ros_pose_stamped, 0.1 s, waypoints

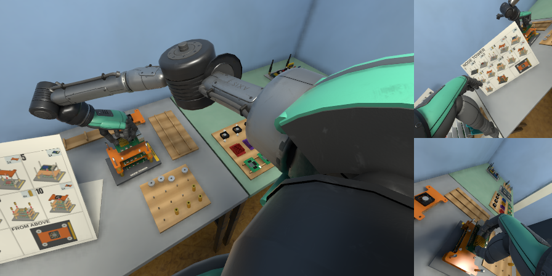R 540 -178 131, -5 -1 -100, -20 -98 2, 21, tips 14 28 124, 24 63 126, 6 64 125, -10 43 56, -22 42 51. L 383 372 313, 0 0 -100, -88 48 0, 96, tips 15 12 123, 21 -106 124, 4 -106 125, -13 -107 122, -28 -104 102. Base. Head -46 46. Camera 74 -58 594, 45 -50 -74, -72 -70 3
right_pose: {position: {x: 0.5398, y: -0.1778, z: 0.1309}, orientation: {x: 0.995, y: -0.099, z: -0.024, w: 0.006}}
right_gripper: {position: 0.0210}
right_thumb: {thumb_x: 0.0144, thumb_y: 0.0276, thumb_z: 0.1244}
right_index: {index_x: 0.0242, index_y: 0.0631, index_z: 0.1258}
right_middle: {middle_x: 0.0060, middle_y: 0.0641, middle_z: 0.1250}
right_ring: {ring_x: -0.0103, ring_y: 0.0430, ring_z: 0.0561}
right_little: {little_x: -0.0221, little_y: 0.0420, little_z: 0.0512}
left_pose: {position: {x: 0.3832, y: 0.3717, z: 0.3134}, orientation: {x: -0.512, y: 0.859, z: 0.001, w: 0.000}}
left_gripper: {position: 0.0960}
left_thumb: {thumb_x: 0.0151, thumb_y: 0.0120, thumb_z: 0.1231}
left_index: {index_x: 0.0211, index_y: -0.1057, index_z: 0.1242}
left_middle: {middle_x: 0.0040, middle_y: -0.1062, middle_z: 0.1253}
left_ring: {ring_x: -0.0125, ring_y: -0.1069, ring_z: 0.1215}
left_little: {little_x: -0.0281, little_y: -0.1044, little_z: 0.1022}
base: {forward: 0.0000, left: 0.0000, turn_left: 0.000}
head: {pan: -0.799, tilt: 0.804}

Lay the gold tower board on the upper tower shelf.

right_pose: {position: {x: 0.5407, y: -0.1784, z: 0.1072}, orientation: {x: 0.995, y: -0.098, z: -0.017, w: 0.009}}
right_gripper: {position: 0.0066}
right_thumb: {thumb_x: 0.0170, thumb_y: 0.0444, thumb_z: 0.1193}
right_index: {index_x: 0.0222, index_y: 0.0511, index_z: 0.1218}
right_middle: {middle_x: 0.0058, middle_y: 0.0578, middle_z: 0.1228}
right_ring: {ring_x: -0.0097, ring_y: 0.0417, ring_z: 0.0561}
right_little: {little_x: -0.0214, little_y: 0.0412, little_z: 0.0509}
left_pose: {position: {x: 0.3831, y: 0.3720, z: 0.3131}, orientation: {x: -0.512, y: 0.859, z: 0.001, w: 0.003}}
base: {forward: 0.0000, left: 0.0000, turn_left: -0.001}
head: {pan: -0.796, tilt: 0.803}
